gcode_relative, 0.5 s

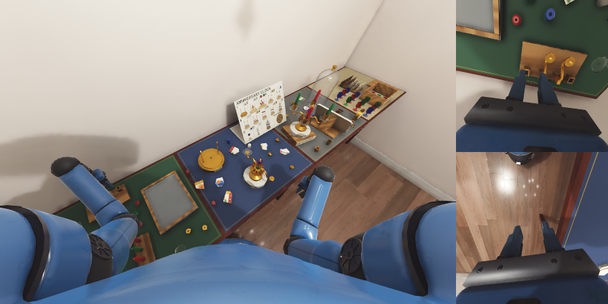R 394 -406 824, 0 0 -100, 66 75 0, 41. L 399 593 913, 4 2 -100, -61 79 -1, 28. Base. Head -1 54. Camera 103 -1 1621, 58 -1 -81, -1 -100 0

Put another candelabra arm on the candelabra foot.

T2 G91 G1 X-29.5 Y78.4 Z-18.5 A-0.1 B1.0 C0.0 S28.0
